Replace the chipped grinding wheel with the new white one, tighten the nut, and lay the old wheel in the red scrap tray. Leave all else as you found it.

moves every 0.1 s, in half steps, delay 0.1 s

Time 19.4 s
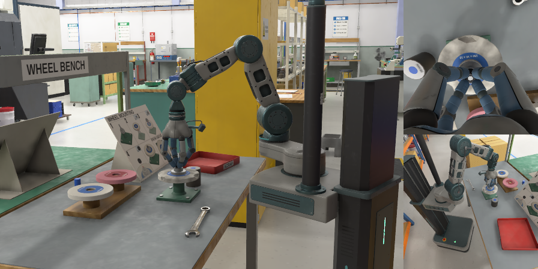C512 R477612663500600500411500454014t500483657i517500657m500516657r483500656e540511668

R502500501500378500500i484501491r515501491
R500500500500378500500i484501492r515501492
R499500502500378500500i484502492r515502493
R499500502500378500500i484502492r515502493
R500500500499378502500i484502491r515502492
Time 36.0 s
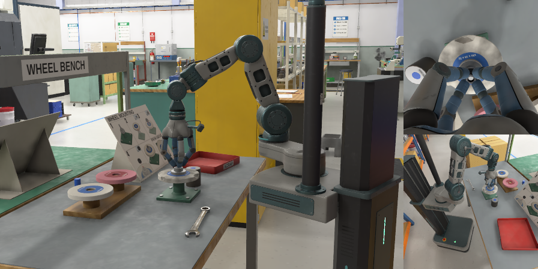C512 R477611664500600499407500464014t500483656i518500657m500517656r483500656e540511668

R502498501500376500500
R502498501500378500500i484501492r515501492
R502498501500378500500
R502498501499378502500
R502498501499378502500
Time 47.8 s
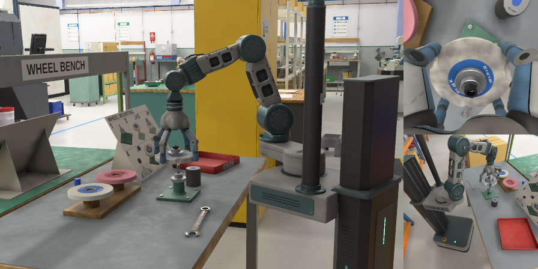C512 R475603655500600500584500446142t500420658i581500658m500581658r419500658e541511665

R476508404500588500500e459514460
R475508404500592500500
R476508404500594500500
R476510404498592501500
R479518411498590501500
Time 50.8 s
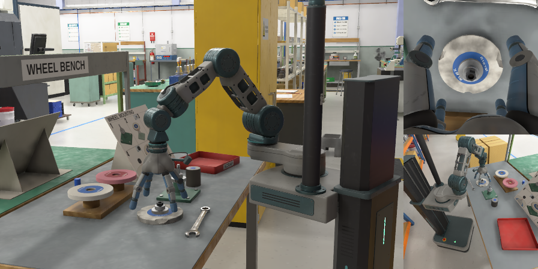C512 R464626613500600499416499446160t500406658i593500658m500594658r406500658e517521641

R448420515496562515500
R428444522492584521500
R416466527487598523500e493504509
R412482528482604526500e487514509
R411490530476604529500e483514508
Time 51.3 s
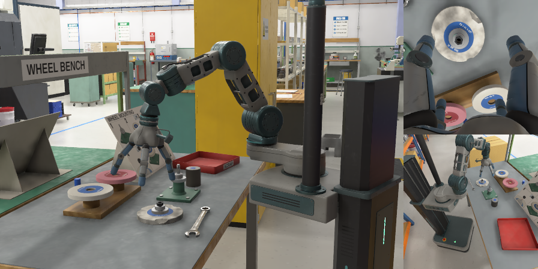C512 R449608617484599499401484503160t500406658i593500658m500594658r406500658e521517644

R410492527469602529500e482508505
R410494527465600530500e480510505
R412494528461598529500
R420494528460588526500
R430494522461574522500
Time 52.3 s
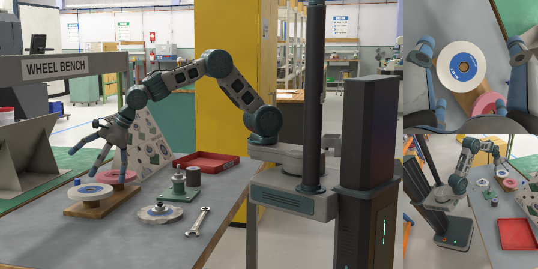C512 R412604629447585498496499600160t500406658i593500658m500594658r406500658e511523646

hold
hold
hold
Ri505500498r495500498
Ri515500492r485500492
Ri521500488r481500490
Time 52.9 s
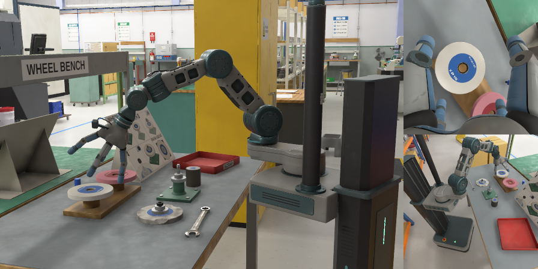C512 R411604629446584499498500600160t500406658i594500657m500594658r406500657e511523646

Rr477500485
Ri514500490r483500487
Ri512500490r488500490
Ri510500492
Ri506500495
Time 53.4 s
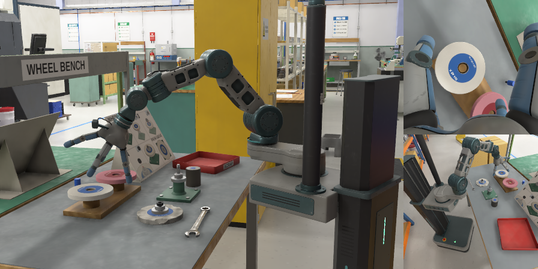C512 R411604629446584499498500600160t500406658i618500643m500594658r379500641e511523646

R498502499
R490520497r499500499
R481540495
R477562494
R480570497499498502500
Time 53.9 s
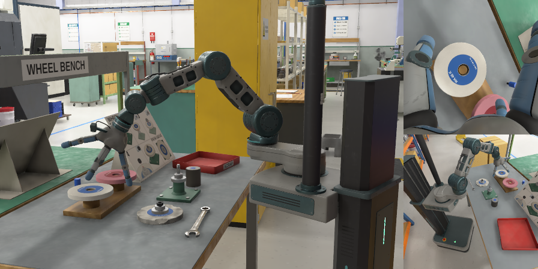C512 R410607629446584499498500600160t500406658i624500638m500594658r376500639e508525645

R490562499
R498548501t500506500m500494500
R500538500t500512500m500488500
R500530500
R500518500t500510499m500490499
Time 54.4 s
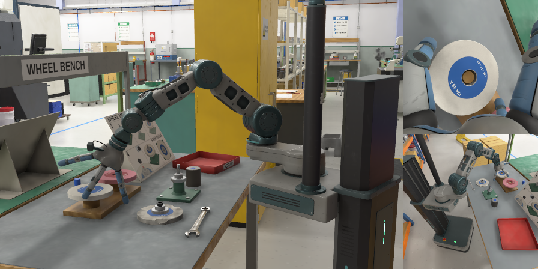C512 R406623628445584498497500600157t500412658i624500638m500588658r376500638e502532644

Rt500499500m500490500
Rt500512503i498500502m500482504r501500501
Rt500526503i495500505m500460503r504500504
Rt500541501i493500506m500444498r507500506
Ri493500505r507500506
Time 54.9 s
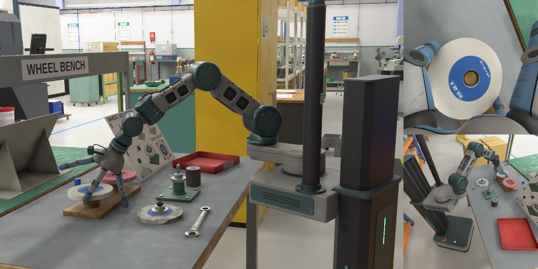C512 R406625628445584498497500600144t500418658i622500640m500581658r377500639e501533643

Rt500539499i493500505m500441495r507500506
R499492502i493500505r507500505
R499474502i493500505r507500505
R499448502i493500505r506500504
R500426500i493500505r507500505
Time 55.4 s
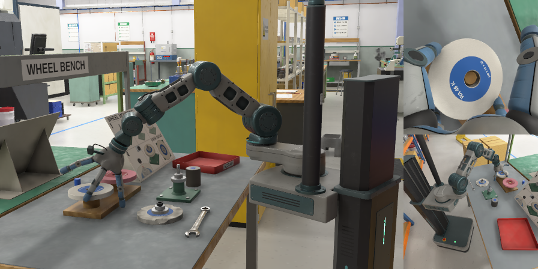C512 R406625628446584499497500600142t500420657i613500647m500582658r387500647e502532643

R510408503i493500504r506500504
R520392510500502500500i494500504
R542390520500504500500i496500502r500500499
R568406533500506500500i497500502r500500499
R591436546500508500500i499500500r501500500
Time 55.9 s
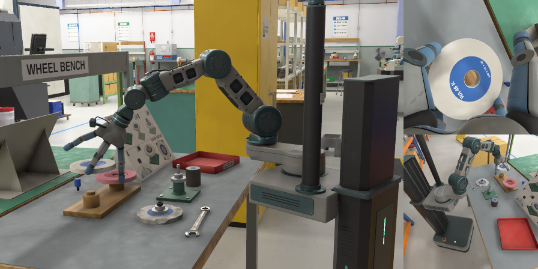C512 R410601630445584499498500600142t500420657i603500654m500582658r395500653e512521647

R606462554500510500500i499500500r506500503
R615482558501510498500r507500504
R617492557501510498500i497500501r507500503
R618494559501510498500
R618496559501510498500
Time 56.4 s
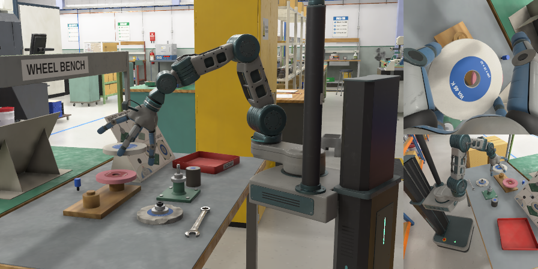C512 R434592642445584503505500600142t500420657i601500654m500582658r400500655e537510657

R618496559500510500500
R619496558501510498500
R612500553501510498500
R596508549501510498500
R573528537
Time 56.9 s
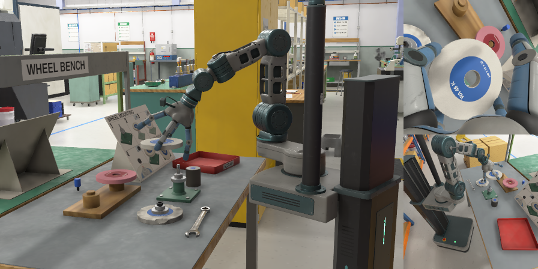C512 R467591658445583508515500599142t500420657i598500655m500582658r403500656e566506669

R546554523501504498500
R522566510
R508560502
R504540501
R504516501
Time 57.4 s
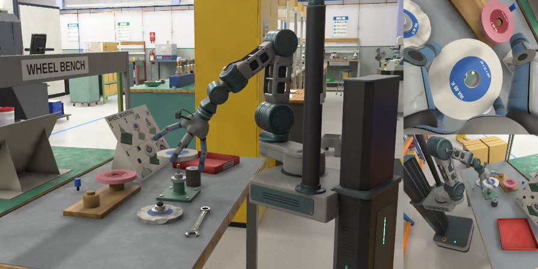C512 R478604663446584510518500598142t500420657i598500655m500582658r403500655e569506671

hold
hold
hold
R501516498
R501536496
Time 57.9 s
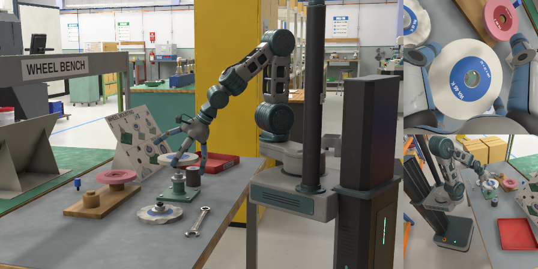C512 R478607664447584510518500598142t500420657i598500655m500582658r403500655e567506670

R501546496
R502542499
R504532501
R502526501
R501522498
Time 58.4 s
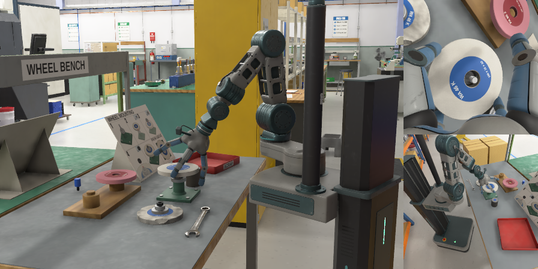C512 R478616663447584510519500598142t500420657i598500655m500582658r403500655e557507667

R502520499e485512496
R502512501e494510500
R500502500498500501500
hold
hold
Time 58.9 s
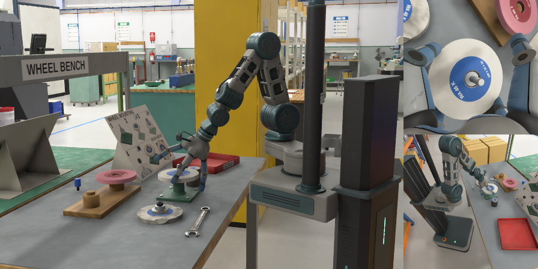C512 R478622663447584510519500598142t500420657i598500655m500582658r403500655e553509666

R500500500t500532501i499500501m500448498
Rt500527503i498500501m500459502r501500501
Rt500509503i497500501m500477504r502500501
Rt500496503i496500502m500497504r503500502
Rt500489500m500508500
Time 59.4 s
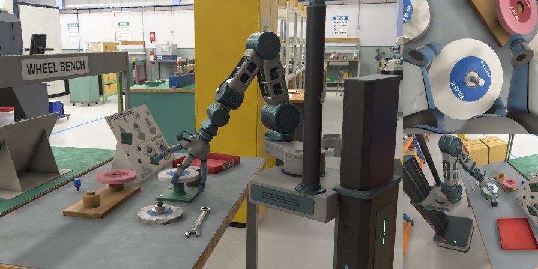C512 R478622663446584510519501598144t500420658i597500656m500582658r403500656e554509666

Ri498500501m500507500r502500501
Rt500491498m500509498
Rm500506498
R502500501m500504499
R502496501
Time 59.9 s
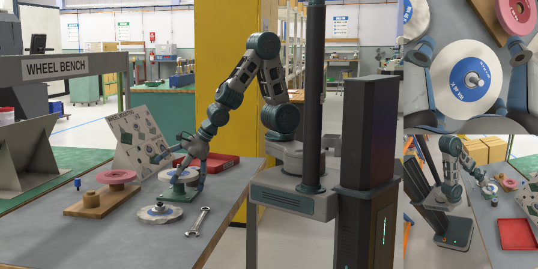C512 R478622663446584510519501598160t500407657i594500658m500591658r406500657e554509666

R513480497
R526460495502500499500e562494517
R535440495504494495500e586492528
R535426495506486487500t500506500i494500500m500494500r506500500e587492530
R521422493513468475500t500512500i488500500m500488500r512500500
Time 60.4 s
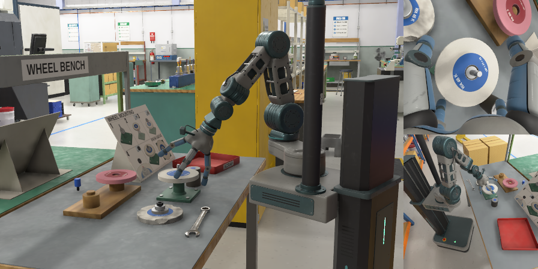C512 R483614662447584510517499599160t500406657i593500658m500594658r406500657e565507669

R507428491519448462500t500512500r512500500
R490442476524430457500t500511500i489500500m500489500r511500500
R476460458526416459500t500511500i489500500m500489500r511500500
R467480437525404468500t500511500i489500500m500489500r511500500
R461496423524398473500t500511500i490500500m500489500r511500500
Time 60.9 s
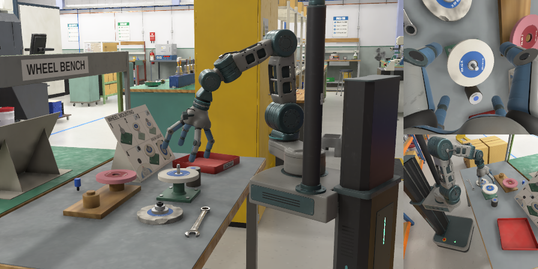C512 R485598657471595505465484592136t500423658i578500658m500578658r422500658e567507671

R459506416520396479500t500511500i490500500m500489500r511500500
R458510412517396482500t500511500i489500500m500489500r511500500
R460510412513396483500t500511500i489500500m500489500r511500500
R460510412511396482500t500511500i489500500m500489500r511500500
R459514414509394484500t500512500i489500500m500489500r511500500
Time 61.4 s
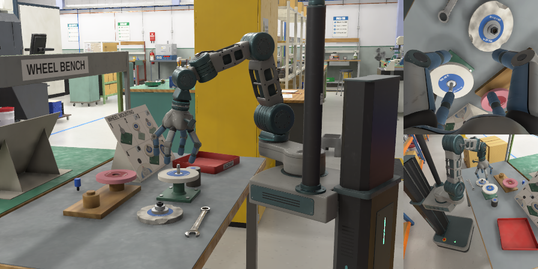C512 R475599636487599503403487521103t500440658i563500658m500562658r438500658e545510660

R460520419506394485500t500512500i489500500m500489500r512500500
R468534429503394488500t500512500i488500500m500488500r512500500
R473552441501396490500t500513500i487500500m500488500r512500500e442538461
R481564462500410494500t500513500i487500500m500487500r513500500e452536470
R491568479499426498500t500506499i487500499m500487499r513500499e465528478
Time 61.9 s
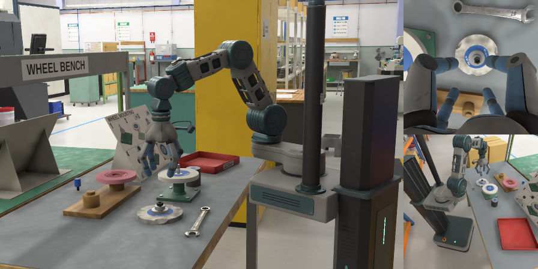C512 R466605617498600501421499439072t500457658i548500658m500548658r453500658e526517647

R498558491498446499500t500505499i493500499m500494499r506500499e480518488
R501542498500466500500t500503500i494500500m500494500r506500500e489512493
R499520502499484502500t500501500i498500499m500498499r502500499e496508499
Rt500504499i493500498m500493498r507500498
Rt500501499i498500499m500498499r502500499
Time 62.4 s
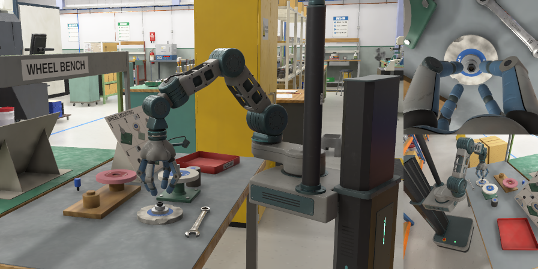C512 R464619613501600501463501407048t500468657i535500658m500535657r466500657e520522643

R500500500t500504498i493500498m500494498r506500498
Rt500500501i500500501m500500501r500500501
R502504501500492500500t500503500i495500499m500495499r505500499
R502512501500478500500t500506498i492500497m500491497r509500497
R500526500500464500500t500498501i502500501m500502501r498500501
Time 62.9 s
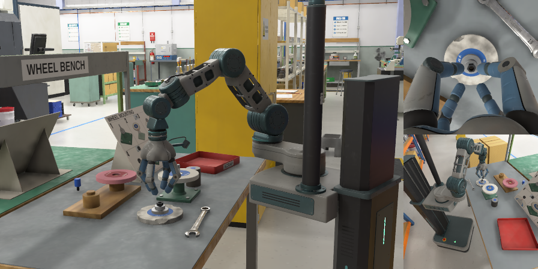C512 R464620613500600500465500406040t500471657i529500656m500530656r471500656e520522643

R500540500500458500500
R501544498500464500500
R502542499
R500534500500494500500
R500530500
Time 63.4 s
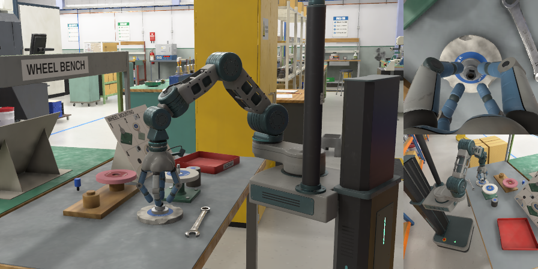C512 R464629613500600501493501400043t500469658i531500657m500531657r469500657e517525642

R500520500t500505500i491500500m500490500r509500500
hold
Rt500506500i495500500m500496500r504500500
R501500502t500506500i499500500r499500500
Rt500503499i495500498m500495498r505500498
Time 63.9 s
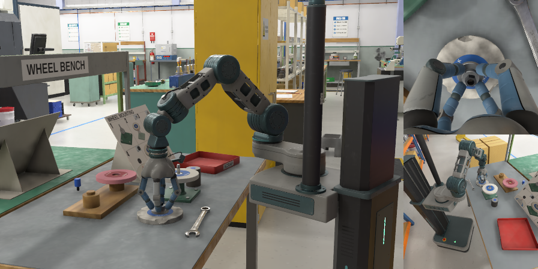C512 R464633613500600500494500400034t500473658i527500658m500526658r473500658e516527641

Rt500506497i489500496m500489496r511500496
Rt500509495i484500493m500483493r516500493
hold
hold
Rt500505498i490500496m500489496r510500496
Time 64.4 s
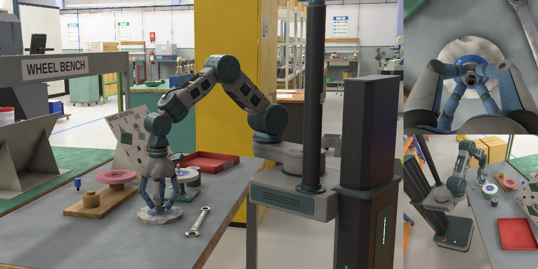C512 R464633613500600501494501400028t500476656i524500657m500524657r477500656e516527641

Rt500506497i489500495m500489495r512500495
hold
hold
R500488500
R498474499500498500500
R498456499499490502500
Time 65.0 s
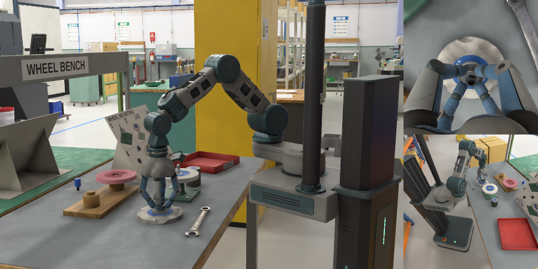C512 R464632613501600500494500400028t500476656i523500657m500523657r476500657e516527641

R500442500500482500500
R501424504500472500500
R501412511500462500500
R507416527500456500500
R513428545500452500500
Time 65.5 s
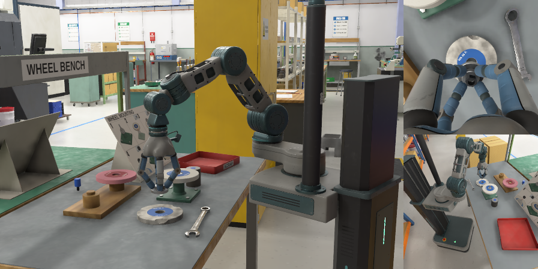C512 R464614614500600500518500402028t500476656i523500657m500523657r476500657e522521645

R518450569501448498500i489499495m499488495r513499494
R522466585501446498500
R524478594500446500500
R525484598500448500500
R527488599500448500500
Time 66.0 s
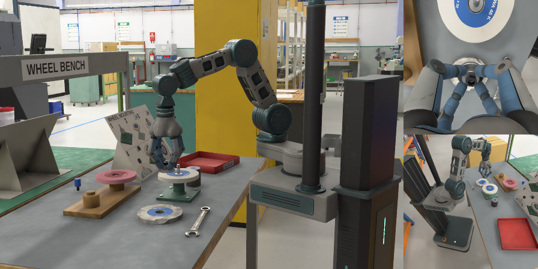C512 R469604632500600500557500418028t500476656i523500657m500523657r476500656e533515656

R525488598502448499500
R525488592502450499500
R522490585500454500500
R516494569500464500500
R513500551500474500500
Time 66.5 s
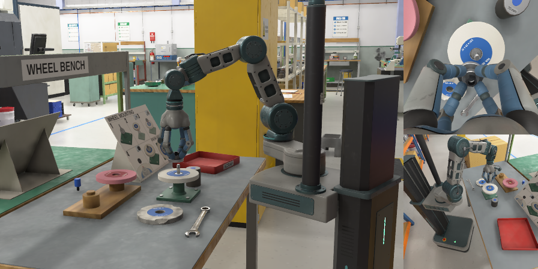C512 R476601658500600500589500455028t500476656i523500657m500523657r476500656e543512667

R507514527502484499500i489499495m499488495r513499494
R503522511i489499495m499488495r513499494
R501516502i489499495m499488495r513499494
Ri489499495m498488494r513499494
Ri489499495m498488494r513499494
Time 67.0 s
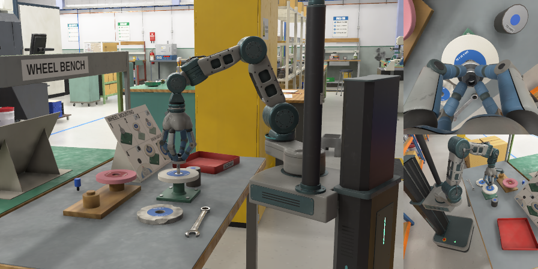C512 R478605664501600501593500464028t500476656i523500657m500523657r476500656e544512669

R500498500i489499495m498488495r513499494
Ri489499495m498488495r513499494
R500504500t500509496i485499493m498485493r517499492
R498512499498500501500i485498493m498484493r518498492
R498520499i484498493m498483493r518498492
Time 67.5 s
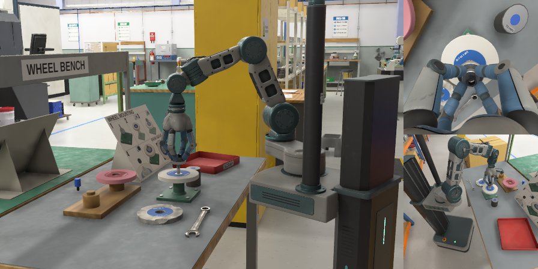C512 R478606664501600501593500463028t500477656i523500657m500523657r477500656e543512669

R498522501i484498493m498483492r517498492
R500522500i484498493m498484492r517498491
R500524500i484498493m498484492r517498491
R500524500i484498492m498484492r517498491
R500524500i484498492m498484492r517498491e494510500
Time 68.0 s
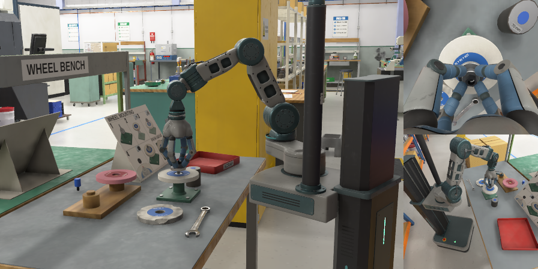C512 R477612664500600500593500463027t500477656i523500657m500523657r477500656e541513669

R500518500t500505498i492499496m499492496r509499496e498510501
Rt500499500i500500501m500499500r500500501
R500496500t500498500i502500500m500502500r498500500
R500492500t500497500i503500500m500503500r497500500
R500486500t500502500i494500498m500494498r506500498
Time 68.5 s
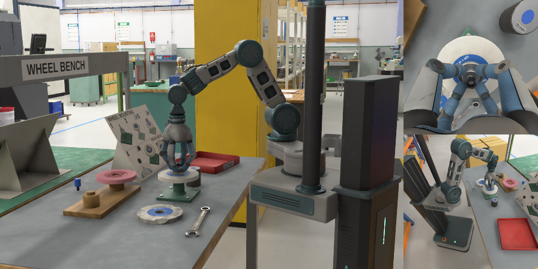C512 R477615663500600500593500463031t500475656i525500658m500525657r475500657e540515670

R500480500t500507498i486500495m500487495r513500495
R500482500t500511496i481500492m500481492r518500492
R502490501t500500502i500500502m500500502r500500502
Rt500500503i504500502m500505503r496500502
Rt500498501i496500498m500498499r503500499
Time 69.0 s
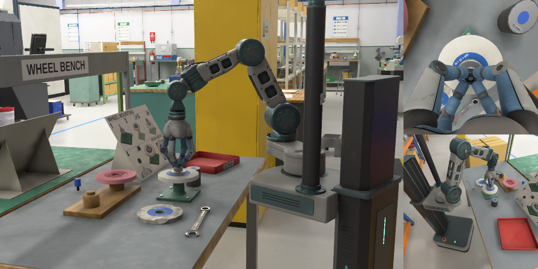C512 R478611664500600500593500463019t500480656i519500656m500518656r481500656e542514670

Rt500507496i486500493m500487494r513500494
Rt500510495i481500492m500482492r518500492
Rm500485493
R498500501500508500500t500506497
R498500501500548500500t500506497i484500492
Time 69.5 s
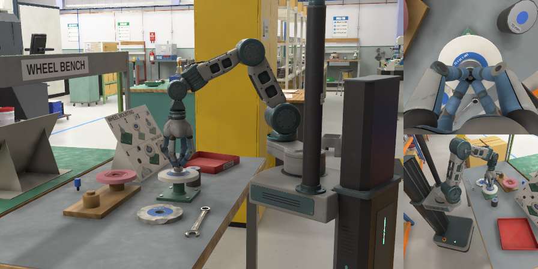C512 R478611664500600500593500463014t500483655i517500656m500516655r482500656e542514670

R498500501500592500500i484500491r516500492
R498500501500614500500
R498500501500620500500
R498500501500622500500
R498500501500622500500
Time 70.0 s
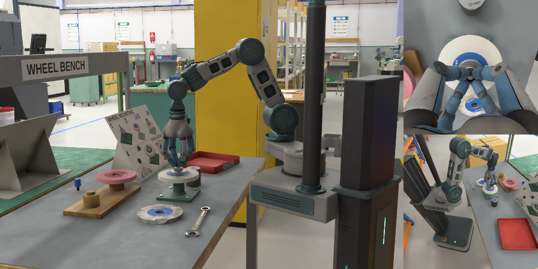C512 R478611663500600500533500406014t500483655i517500656m500516655r482500656e541513669

R498500501500622500500
R499500504500622500500
R499500504500622500500e499502502
R499500502500622500500
R499500502500622500500
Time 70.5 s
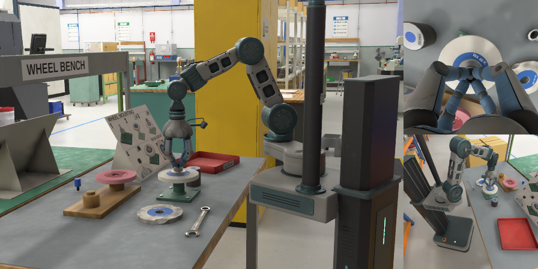C512 R477611663500600500431500427014t500483655i517500656m500516655r482500656e541513669

R499500502500622500500
R499500502500620500500
R501500502500620500500
R501500502498620499500
R501498502498620499500
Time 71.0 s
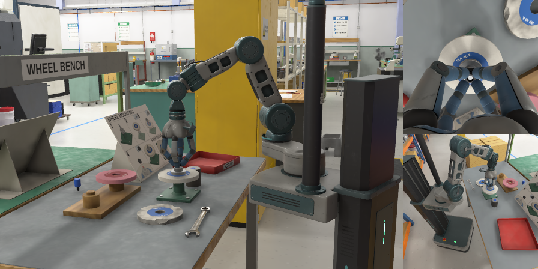C512 R477611664500600500401500517014t500482655i517500656m500515655r482500656e541512668

R501498502500620500500
R500500500500620500500e501502502
R500498500500620500500
R500498500500620500500
R500500500500620500500
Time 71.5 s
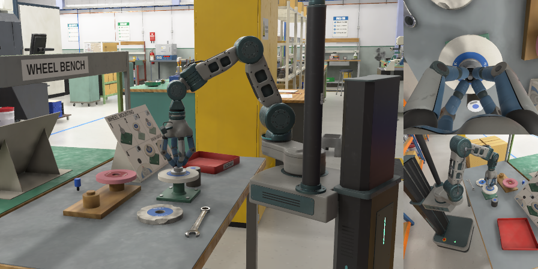C512 R477611664500600500470500595014t500482655i517500656m500515655r482500656e540512668

R500498500499618502500
R500498500499618502500
R498498499500612500500t500504498i487500494m500490495r512500494
R498498499500568500500t500501499i496500498m500497498r504500498
R498498499500512500500t500499500i501500500m500501500r499500500
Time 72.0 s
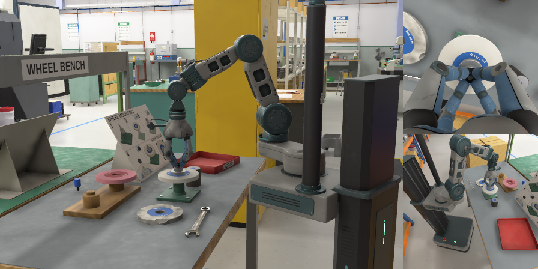C512 R478611664500600500573500568014t500482655i517500656m500515655r482500656e540511668

R498498499500452500500t500497500i503500500m500503500r497500500
R498500499500406500500
R500500500500384500500t500499500
R502500501500380500500t500501500
R500500500500380500500m500499499
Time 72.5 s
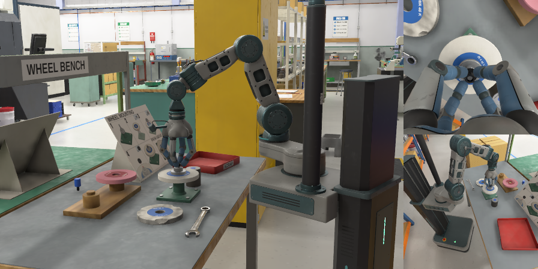C512 R477611664500600500519500598021t500479655i520500656m500519656r478500656e540511668

R500500500500382500500
R500500500500382500500
R500500500500382500500
R500500500500380500500e505506505
R502500501500380500500
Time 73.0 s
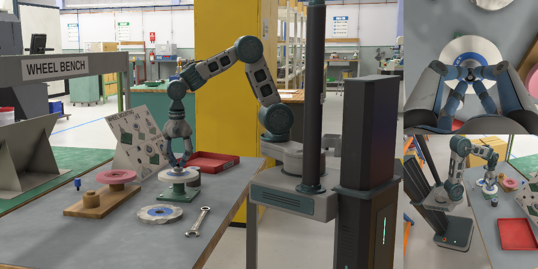C512 R477611664500600500429500571019t500480655i520500656m500518655r478500656e540512668

R502500501500382500500
R500500500500382500500
R498500499500382500500
R500500500500382500500
R500500500500380500500
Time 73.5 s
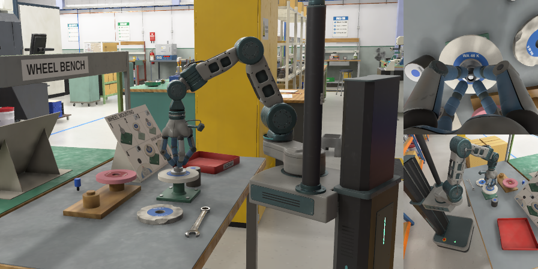C512 R477611664500600499408500461019t500480655i521500656m500519655r478500656e541513669

R500500500502380501500
R500500500502382501500
R500500500500382500500
R502500501500382500500
R502500501500382500500m500499500
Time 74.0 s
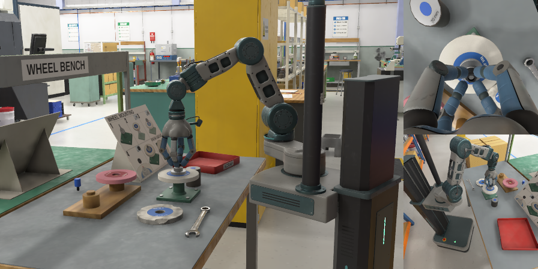C512 R477611664500600500491500400020t500480655i521500656m500519655r478500656e541513669

R502500501500382500500
R500500500500380500500t500500502i497500501m500505502r503500501e503506503
R500500500500380500500
R499500502499390502500t500501502i497500501r503500501
R498500499499430502500t500503501i497500500r504500500
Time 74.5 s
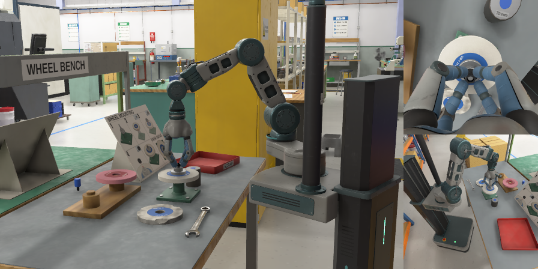C512 R478611664501600500583499445023t500480657i519500657m500523657r480500657e541514670

R500500500502472501500t500504500i499500500r501500500
Rt500503498i493500497m500494498r507500497
Rt500506496i487500493m500487495r513500493
Rt500509494i481500489m500482491r519500489
R500500500500526500500t500506497i484500492m500489495r516500492
